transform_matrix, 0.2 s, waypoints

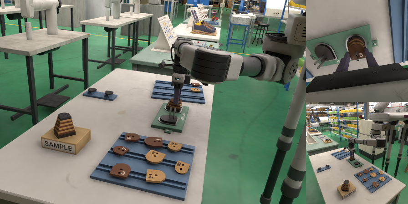R 590 -26 63, 0 -1 -100, 11 -99 1, 44. Base. Camera 345 1025 494, 29 -87 -39, -93 -35 8
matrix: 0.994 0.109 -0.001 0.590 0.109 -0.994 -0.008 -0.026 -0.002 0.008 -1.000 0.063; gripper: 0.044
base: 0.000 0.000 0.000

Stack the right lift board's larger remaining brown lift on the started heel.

matrix: 0.994 0.109 -0.003 0.590 0.109 -0.994 -0.009 -0.026 -0.004 0.008 -1.000 0.062; gripper: 0.054
